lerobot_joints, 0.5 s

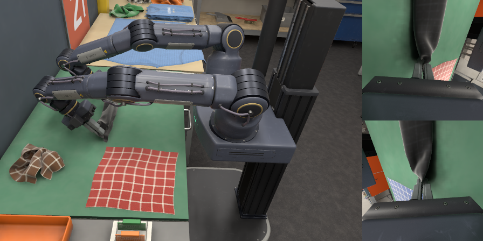R joints -21 91 -59 39 -140 -107 84, 518 -118 764, -65 0 -76, 76 0 -65, 3. L joints 1 87 28 35 -35 107 -66, 519 91 763, -66 0 -75, -75 0 66, 3. Torso joints 475. Base. Camera 292 875 1443, -6 -79 -61, -100 2 7
{"right_j1.pos": -20.7, "right_j2.pos": 91.2, "right_j3.pos": -59.0, "right_j4.pos": 39.1, "right_j5.pos": -139.7, "right_j6.pos": -106.6, "right_j7.pos": 83.7, "right_grip.pos": 2, "left_j1.pos": 0.9, "left_j2.pos": 86.8, "left_j3.pos": 27.6, "left_j4.pos": 35.0, "left_j5.pos": -35.3, "left_j6.pos": 107.3, "left_j7.pos": -65.8, "left_grip.pos": 3, "t1.pos": 474.9, "forward.pos": 0.0, "left.pos": 0.0, "turn_left.pos": 0.0}

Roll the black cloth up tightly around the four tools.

{"right_j1.pos": -15.7, "right_j2.pos": 94.0, "right_j3.pos": -58.6, "right_j4.pos": 28.1, "right_j5.pos": -139.1, "right_j6.pos": -111.6, "right_j7.pos": 87.5, "right_grip.pos": 3, "left_j1.pos": -1.7, "left_j2.pos": 92.1, "left_j3.pos": 26.7, "left_j4.pos": 22.4, "left_j5.pos": -36.0, "left_j6.pos": 113.0, "left_j7.pos": -70.2, "left_grip.pos": 1, "t1.pos": 474.9, "forward.pos": 0.1, "left.pos": 0.0, "turn_left.pos": 0.0}
